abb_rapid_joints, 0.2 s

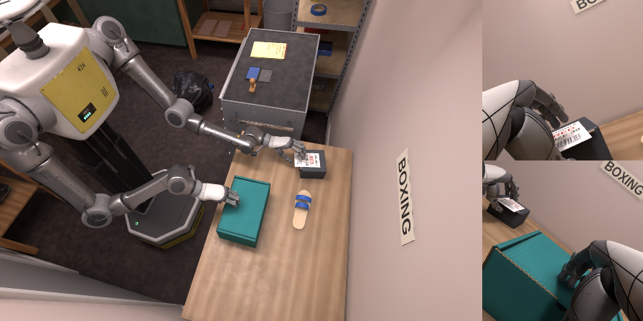R joints 16 14 -37 100 -12 -58 40, 643 -82 115, 30 6 -95, 94 17 30, 57, tips 13 15 134, 25 89 135, 6 87 134, -11 84 131. L joints 38 -6 20 44 2 4 -2, 866 219 87, 71 -12 -69, -70 -19 -69, 52, tips 13 -17 134, 25 -85 136, 7 -85 136, -11 -85 132. Torso joints 926. Base. Camera 882 -419 1083, -22 47 -85, 94 33 -6
T_ROB_R: MoveAbsJ [15.9,13.8,-37.3,100.0,-11.5,-57.8,40.0], vmax, fine, tool0;
T_ROB_R: g_MoveTo 57.0;
T_ROB_R: Set_thumb [12.7,14.7,133.9];
T_ROB_R: Set_index [24.5,88.6,135.1];
T_ROB_R: Set_middle [6.4,87.3,134.0];
T_ROB_R: Set_ring [-11.1,83.8,131.4];
T_ROB_L: MoveAbsJ [38.1,-5.8,20.4,43.8,1.5,4.2,-1.6], vmax, fine, tool0;
T_ROB_L: g_MoveTo 51.9;
T_ROB_L: Set_thumb [13.1,-16.9,134.0];
T_ROB_L: Set_index [24.6,-85.1,135.6];
T_ROB_L: Set_middle [6.7,-85.1,135.7];
T_ROB_L: Set_ring [-11.3,-85.5,131.6];
Set_torso [926.4];
Set_base [0.0,0.0,0.0];

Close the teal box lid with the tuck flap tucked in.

T_ROB_R: MoveAbsJ [16.0,13.8,-37.3,99.6,-10.9,-57.9,39.9], vmax, fine, tool0;
T_ROB_R: g_MoveTo 55.4;
T_ROB_R: Set_thumb [12.9,14.7,133.9];
T_ROB_R: Set_index [24.4,88.4,135.1];
T_ROB_R: Set_middle [6.3,84.8,134.3];
T_ROB_R: Set_ring [-11.1,83.5,131.4];
T_ROB_L: MoveAbsJ [38.3,-6.1,21.2,43.9,1.2,4.0,-2.2], vmax, fine, tool0;
T_ROB_L: g_MoveTo 51.8;
T_ROB_L: Set_thumb [12.9,-17.2,134.0];
T_ROB_L: Set_index [24.6,-85.3,135.6];
T_ROB_L: Set_middle [6.8,-84.9,135.7];
T_ROB_L: Set_ring [-11.3,-85.3,131.5];
